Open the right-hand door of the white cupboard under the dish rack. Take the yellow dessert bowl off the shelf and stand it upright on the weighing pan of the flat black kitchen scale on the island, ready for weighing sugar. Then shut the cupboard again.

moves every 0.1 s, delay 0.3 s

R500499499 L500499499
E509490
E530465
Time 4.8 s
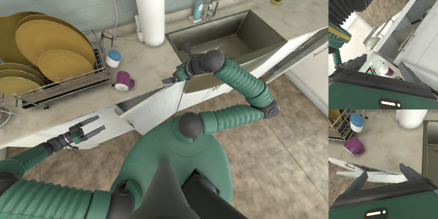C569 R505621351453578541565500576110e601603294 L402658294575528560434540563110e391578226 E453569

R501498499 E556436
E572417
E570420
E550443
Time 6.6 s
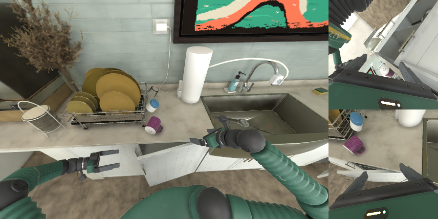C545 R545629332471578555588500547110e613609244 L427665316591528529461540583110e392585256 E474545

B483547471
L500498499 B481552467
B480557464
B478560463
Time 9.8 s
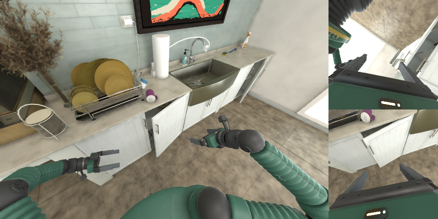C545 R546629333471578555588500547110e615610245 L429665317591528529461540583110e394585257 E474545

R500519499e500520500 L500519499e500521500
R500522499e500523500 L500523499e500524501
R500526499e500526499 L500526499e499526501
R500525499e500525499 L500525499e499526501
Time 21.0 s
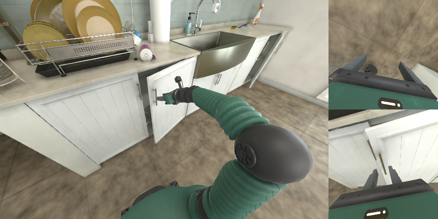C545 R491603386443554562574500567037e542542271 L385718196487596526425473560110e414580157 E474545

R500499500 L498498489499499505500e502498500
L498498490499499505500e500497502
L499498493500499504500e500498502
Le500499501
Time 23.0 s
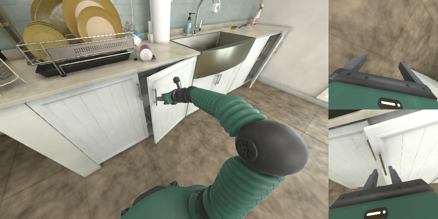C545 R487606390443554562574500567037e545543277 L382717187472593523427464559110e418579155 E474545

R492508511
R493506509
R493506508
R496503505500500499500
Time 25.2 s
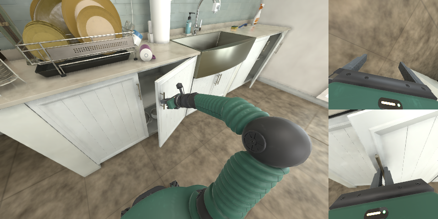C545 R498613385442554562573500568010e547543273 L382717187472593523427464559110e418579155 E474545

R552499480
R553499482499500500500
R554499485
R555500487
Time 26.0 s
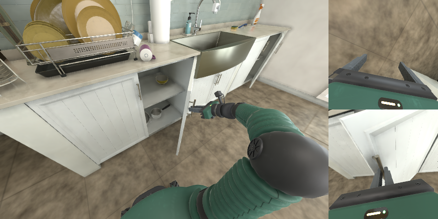C545 R542613370441554561572500569010e549542267 L382717187472593523427464559110e418579155 E474545

R557500500
R557500502500500500500e541515505
R556500505e542519506
R557500507
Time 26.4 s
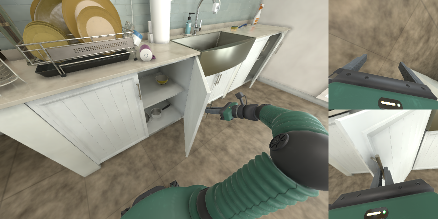C545 R566613368441554560572500570010e563546270 L382717187472593523427464559110e418579155 E474545

R556500510500501500500
R555500512
R550500513500501500500
R546500514
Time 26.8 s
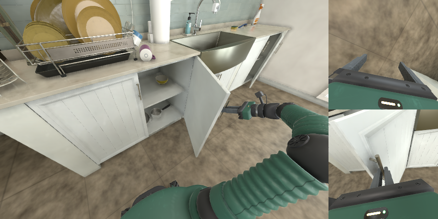C545 R590614371440554559571500571010e581555274 L382717187472593523427464559110e418579155 E474545

R539500513500501500500
R531500511
R518500507
hold
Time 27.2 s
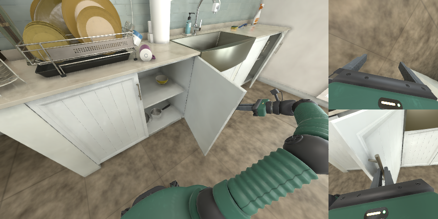C545 R609614376440554559570500571010e593569283 L382717187472593523427464559110e418579155 E474545

hold
hold
R500500500500500500511
hold
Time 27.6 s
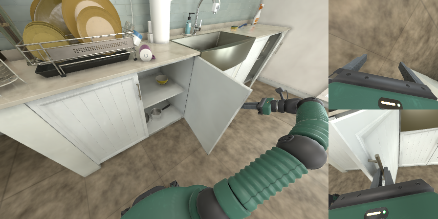C545 R613614378440554560571500571010e596574286 L382717187472593523427464559110e418579155 E474545

hold
hold
R502498497
R507498493
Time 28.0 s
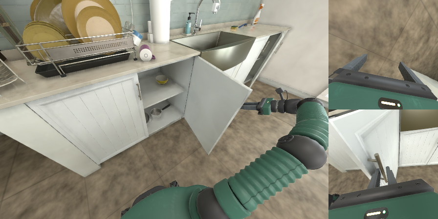C545 R613614378440554560571500571021e596574286 L382717187472593523427464559110e418579155 E474545

R512499488
R515499484
R518499478
R520499471
R508502467500499499500
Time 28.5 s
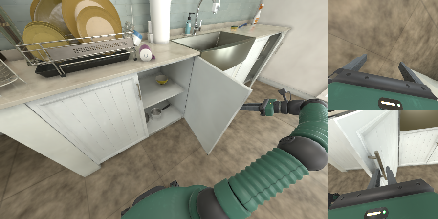C545 R617614374440554560571500571021e598576284 L382717187472593523427464559110e418579155 E474545

R485506467
R464509470501498498500
R455510473e471461471
R452511477501498498500e470467476
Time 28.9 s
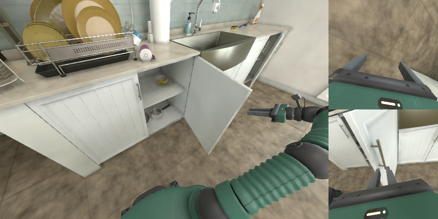C545 R622615362440554560571499571021e596571276 L382717187472593523427464559110e417579155 E474545

R450511482
R448511488501498499525
R448511494501498499500
R448510500500498499500e467482504
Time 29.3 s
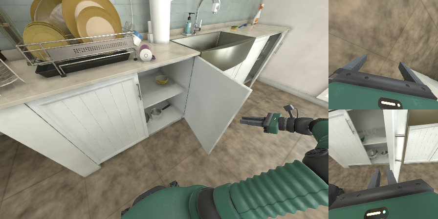C545 R604620351441554560569496572021e583556266 L382717187472593523427464559110e418579155 E474545

R448509507500498499500
R449509513500498499500
R451509518501499499500
R451508521501499499500
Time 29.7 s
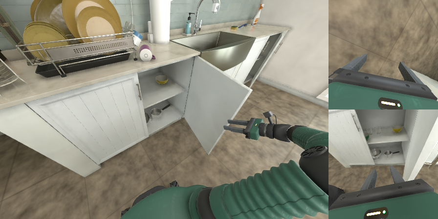C545 R582625350441554560568494573046e570548266 L382717187472593523427464559110e418579155 E474545

R452508522
R453508522500499499500
R453508523501499499500
R452508523
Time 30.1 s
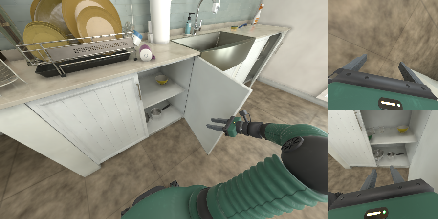C545 R561630357440554559567492574046e562545268 L382717187472593523427464559110e418579155 E474545

R453508523
R453507523501499499500e503503512
R453507523
R453507524
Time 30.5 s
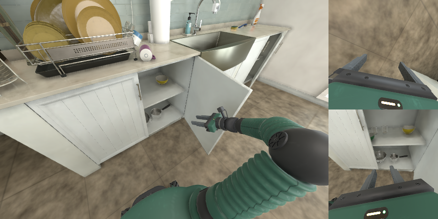C545 R540634367440555559566491575046e560545273 L382717187472593523427464559110e418579155 E474545

R452508524501500500500
R452507524502500499500
R453507524
R453507524501500499500
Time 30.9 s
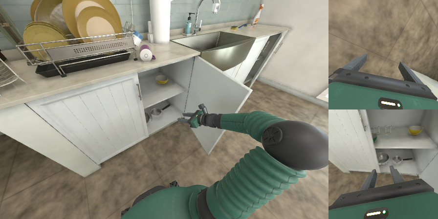C545 R520638376440555558564490576046e562548281 L382717187472593523427464559110e418579155 E474545

R453507524501499500500
R455506523
R458506521501500500500
R463505519501500499500
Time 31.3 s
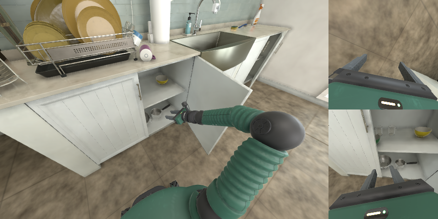C545 R499642386440555558563488576046e564554294 L382717187472593523427464559110e418579155 E474545

R469503517
R480501512
R491499507
hold
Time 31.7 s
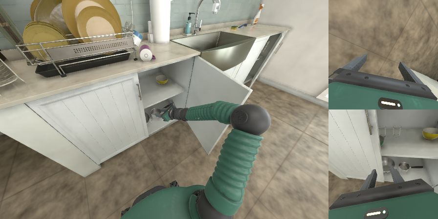C545 R482645394440555558562487577046e556559305 L382717187472593523427464559110e418579155 E474545

R501497501501500500500
hold
hold
hold
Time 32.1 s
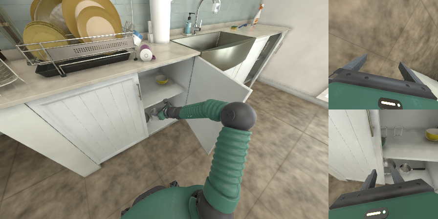C545 R478646396440555558563487577046e553559306 L382717187472593523427464559110e418579155 E474545

hold
R501499501
hold
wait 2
B502498500
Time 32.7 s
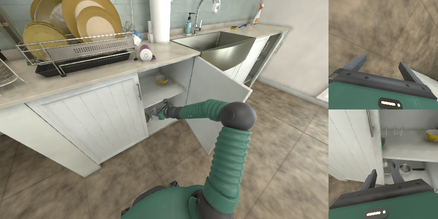C545 R478646396440555559563486577046e553559306 L382717187472593523427464559110e418579155 E474545

B507494500
B514488500
B522482501
R502500501 B530477501
L501498500 B536472501
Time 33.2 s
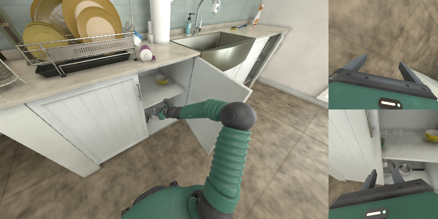C545 R478645397440555559563486577046e554559308 L383717187472593523427464558110e419579157 E474545

B541468502
B545465502
B548462502
B551460502
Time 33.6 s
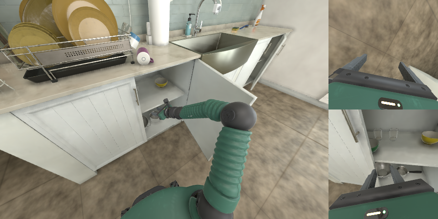C545 R479646397440555559563486577046e555559310 L383717187472593523427464559110e420579158 E474545

B552459501
B552459501
B550460502
B548463502
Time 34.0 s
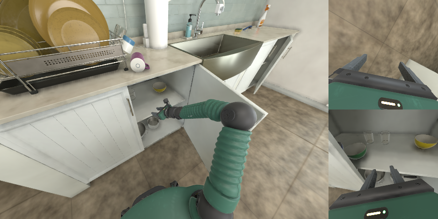C545 R478646397440555559563486577046e554559310 L383717187472593523427464559110e419579158 E474545

B545465502
B541468501
B535473501
B528478501
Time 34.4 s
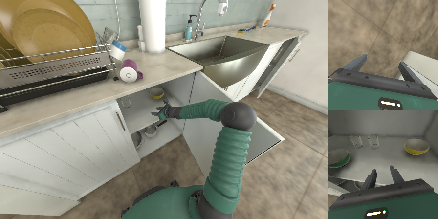C545 R478646396440555558563486577046e553559309 L382717187472593523427464559110e419579157 E474545

B521483501
B514488501
B507495500
hold
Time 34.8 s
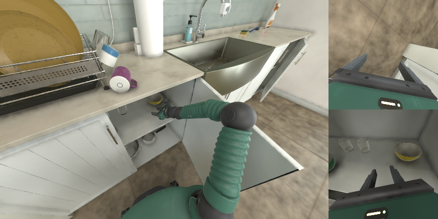C545 R478646396440555558563487577046e553559307 L382717186472593523427464559110e418579155 E474545

hold
hold
hold
hold
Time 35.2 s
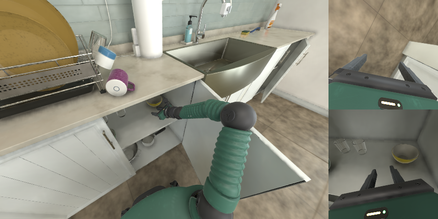C545 R478646396440555558562486577046e553559306 L382717187472593523427464559110e418579154 E474545

hold
R496501513
R491504527
R486506538501500501500
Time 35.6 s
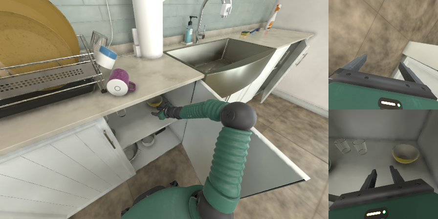C545 R478646396440555559563486577046e553559306 L382717187472593523427464559110e418579155 E474545

R484506542
R483505543502500503500
R486504543503500505500
R502496503501500500500
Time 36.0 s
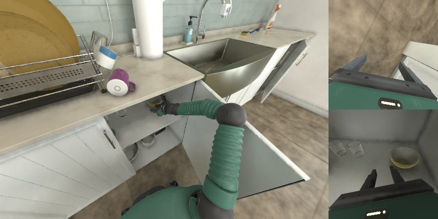C545 R472648410440554559562486577046e557573318 L382717187472593523427464559110e418579155 E474545

R500496502
hold
hold
hold
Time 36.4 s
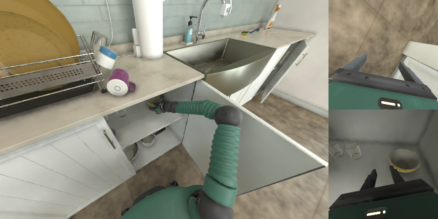C545 R472648412440554559562485577046e558575319 L382717187472593523427464559110e418579154 E474545

hold
hold
hold
hold
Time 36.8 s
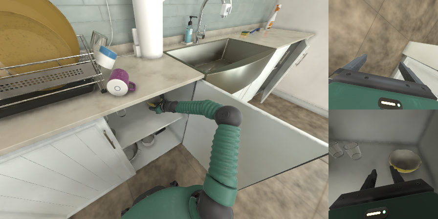C545 R472648412440554559562485577046e558575319 L382717187472593523427464559110e418579154 E474545

hold
hold
hold
hold
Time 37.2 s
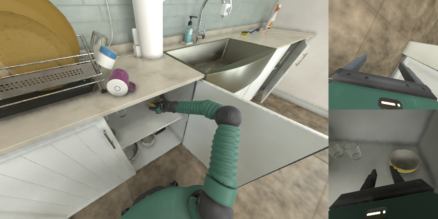C545 R472648412440554559562485577046e558575319 L382717187472593523427464559110e418579154 E474545

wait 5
R500499500
R500500504500501501500
R501503510500502502500
R500505517501503503500e479499505
R499505522501503503500e468497506
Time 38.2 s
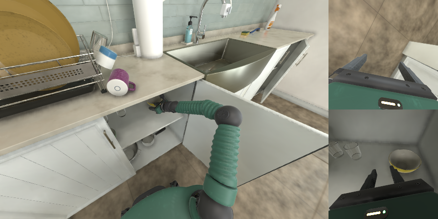C545 R472648412440554559562485577046e558576320 L382717187472593523427464559110e418579155 E474545

R497500524502502503500e465498506
R495497523502500503500e465501505
R492493519502499503500e467501503
R490490513501498502500e471501501
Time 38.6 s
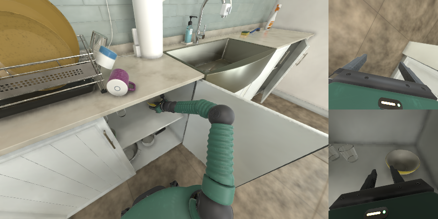C545 R471651420440551562566487574046e547576322 L382717187472593523427464559110e418579154 E474545

R491489508501497500500e478500500
R495493503e487500499
R498496501e495500499
Re499500500
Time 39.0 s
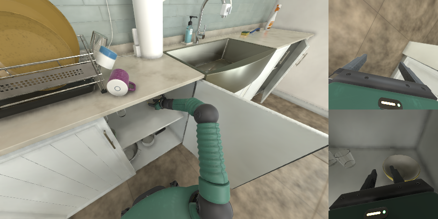C545 R467649427436548561564488576046e535576323 L382717187472593523427464559110e418579154 E474545

hold
hold
hold
hold
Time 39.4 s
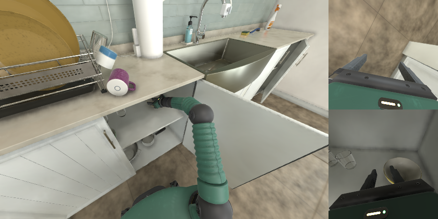C545 R466648428436548560563487577046e534576323 L382717187472593523427464559110e418579154 E474545

hold
R501498499
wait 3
R495510504499500499500
R491520509498500498500
R488522512498500498500
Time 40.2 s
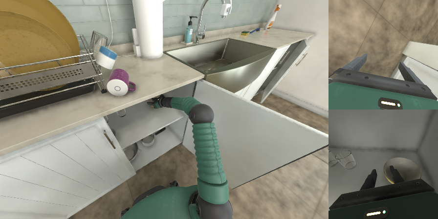C545 R466648428436548560563487577046e534576323 L382717187472593523427464559110e418579154 E474545

R489517513498500499500
R490512512
R491509510
R492507509
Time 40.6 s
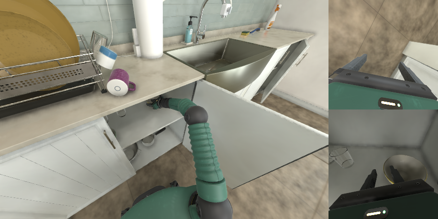C545 R462655431437551559562488577046e527585327 L382717187472593523427464559110e418579154 E474545

R493506508
R496503505500501501500
hold
hold
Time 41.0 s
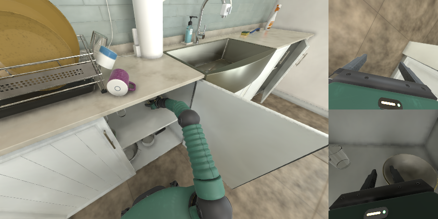C545 R458660436437552558562489577046e523592329 L382717187472593523427464559110e418579154 E474545

R501498500500500500460
R501498500500500500460
R501498500500500500460
R501498500501500500472
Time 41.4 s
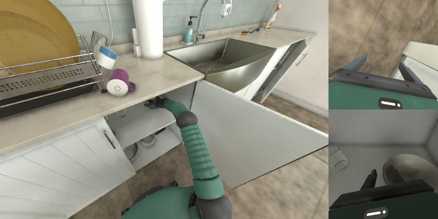C545 R457661437437551559563489577046e523593329 L382717187472593523427464559110e418579154 E474545

hold
hold
hold
hold
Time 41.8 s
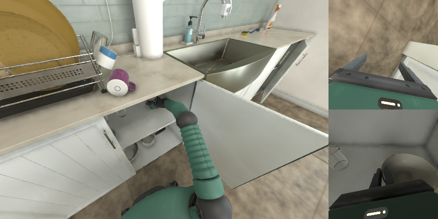C545 R458661437437551559563489577012e523593330 L382717187472593523427464559110e418579154 E474545

R499494498
R499488495
R502486489
R507486484
R512486476
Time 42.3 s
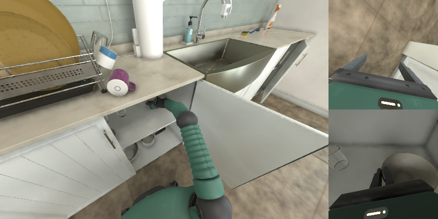C545 R457660436438551559563489577011e523591329 L382717186472593523427464559110e418579154 E474545

R515487470500499500500
R519487463e524467483
R521487459e521465478
R522485456
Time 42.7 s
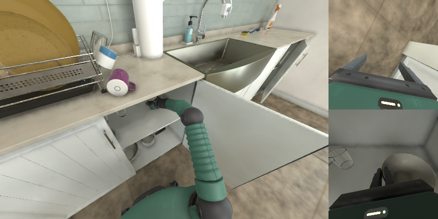C545 R461655428438551559564489576011e531580324 L382717186472593523427464559110e419579154 E474545

R521485455
R521485454
R521484454
R521483455
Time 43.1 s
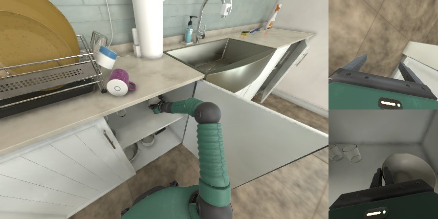C545 R469650411437551559563490577011e538565314 L382717186472593523427464559110e418579154 E474545

R519483456
R518485458
R516486462
R514487468
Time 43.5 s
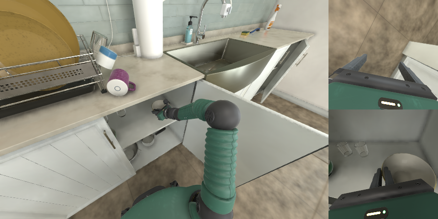C545 R478644392437551559563490577011e541552298 L382717187472593523427464559110e418579154 E474545

R511489475
R507493486
R503496495
hold
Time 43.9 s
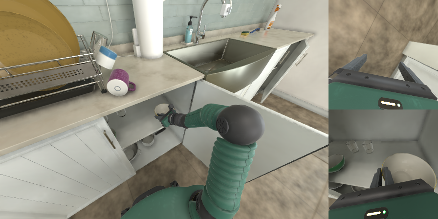C545 R484640377437551559563490577011e541546285 L382717187472593523427464559110e418579155 E474545

hold
hold
hold
R501497501
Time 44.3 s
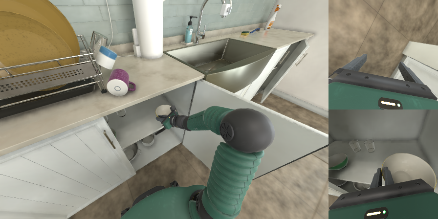C545 R486639374437551558563490577011e541545284 L382717187472593523427464559110e418579154 E474545

R501497501501500499500
hold
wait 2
R501498500501500500500 B497500498
B489499492
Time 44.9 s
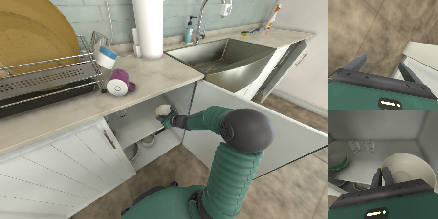C545 R486639375437552558563489577011e540545284 L382717187472593523427464559110e418579154 E474545

B478499483
R502496498 B467499474
B457499467
B449499461
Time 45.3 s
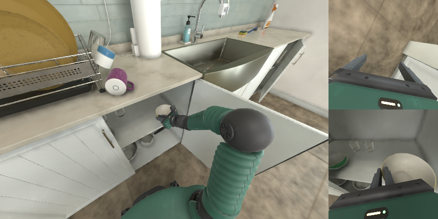C545 R486639374437552558563489577011e541545284 L383717186472593523427464559110e418579154 E474545

B443499456
B439499453
B437500451
B437500451
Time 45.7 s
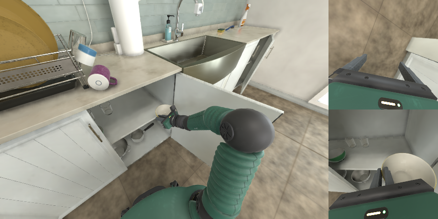C545 R485639374437551558563489577011e540545284 L382717186472593523427464559110e418579154 E474545

B439499453
L500499500 B444499457
B450499462
B459499468
